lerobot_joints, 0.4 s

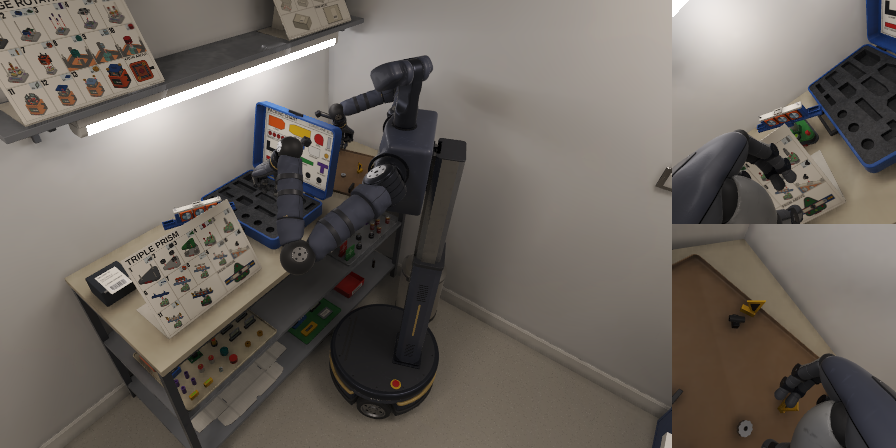R joints 71 87 -91 108 63 -89 126, 370 -526 162, -3 20 -98, -20 -96 -19, 40, tips 14 19 125, 23 75 126, 6 74 125, -10 41 66, -21 39 60. L joints 58 53 -31 133 70 -101 41, 438 202 388, 0 0 -100, -94 34 1, 21, tips 15 -29 125, 24 -65 125, 7 -65 125, -10 -41 66, -21 -39 60. Torso joints 840. Base. Camera -24 1256 1192, 17 -75 -64, -97 -24 2
{"right_j1.pos": 70.6, "right_j2.pos": 87.4, "right_j3.pos": -91.1, "right_j4.pos": 108.2, "right_j5.pos": 62.9, "right_j6.pos": -88.7, "right_j7.pos": 125.6, "right_grip.pos": 42, "right_thumb_x.pos": 14.4, "right_thumb_y.pos": 19.2, "right_thumb_z.pos": 124.7, "right_index_x.pos": 23.3, "right_index_y.pos": 74.6, "right_index_z.pos": 125.8, "right_middle_x.pos": 6.4, "right_middle_y.pos": 74.2, "right_middle_z.pos": 125.3, "right_ring_x.pos": -9.9, "right_ring_y.pos": 40.7, "right_ring_z.pos": 65.6, "right_little_x.pos": -21.5, "right_little_y.pos": 39.2, "right_little_z.pos": 59.8, "left_j1.pos": 58.4, "left_j2.pos": 53.0, "left_j3.pos": -30.5, "left_j4.pos": 133.1, "left_j5.pos": 69.8, "left_j6.pos": -100.9, "left_j7.pos": 40.9, "left_grip.pos": 22, "left_thumb_x.pos": 14.7, "left_thumb_y.pos": -28.9, "left_thumb_z.pos": 124.7, "left_index_x.pos": 23.9, "left_index_y.pos": -65.2, "left_index_z.pos": 125.5, "left_middle_x.pos": 6.8, "left_middle_y.pos": -65.5, "left_middle_z.pos": 125.0, "left_ring_x.pos": -9.8, "left_ring_y.pos": -40.7, "left_ring_z.pos": 65.7, "left_little_x.pos": -21.1, "left_little_y.pos": -39.3, "left_little_z.pos": 59.5, "t1.pos": 840.1, "forward.pos": 0.0, "left.pos": 0.0, "turn_left.pos": 0.0}

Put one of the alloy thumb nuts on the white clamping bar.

{"right_j1.pos": 69.8, "right_j2.pos": 80.5, "right_j3.pos": -102.4, "right_j4.pos": 105.7, "right_j5.pos": 58.8, "right_j6.pos": -86.6, "right_j7.pos": 140.3, "right_grip.pos": 42, "right_thumb_x.pos": 14.5, "right_thumb_y.pos": 19.0, "right_thumb_z.pos": 124.7, "right_index_x.pos": 23.3, "right_index_y.pos": 74.7, "right_index_z.pos": 125.8, "right_middle_x.pos": 6.3, "right_middle_y.pos": 74.0, "right_middle_z.pos": 125.2, "right_ring_x.pos": -9.9, "right_ring_y.pos": 40.7, "right_ring_z.pos": 65.7, "right_little_x.pos": -21.1, "right_little_y.pos": 39.2, "right_little_z.pos": 59.0, "left_j1.pos": 58.4, "left_j2.pos": 53.1, "left_j3.pos": -30.5, "left_j4.pos": 133.0, "left_j5.pos": 69.9, "left_j6.pos": -100.9, "left_j7.pos": 40.9, "left_grip.pos": 22, "left_thumb_x.pos": 14.6, "left_thumb_y.pos": -28.4, "left_thumb_z.pos": 124.9, "left_index_x.pos": 24.1, "left_index_y.pos": -65.6, "left_index_z.pos": 125.8, "left_middle_x.pos": 6.8, "left_middle_y.pos": -65.3, "left_middle_z.pos": 124.9, "left_ring_x.pos": -9.8, "left_ring_y.pos": -40.7, "left_ring_z.pos": 65.7, "left_little_x.pos": -21.7, "left_little_y.pos": -39.4, "left_little_z.pos": 59.0, "t1.pos": 839.8, "forward.pos": 0.0, "left.pos": 0.0, "turn_left.pos": 0.0}
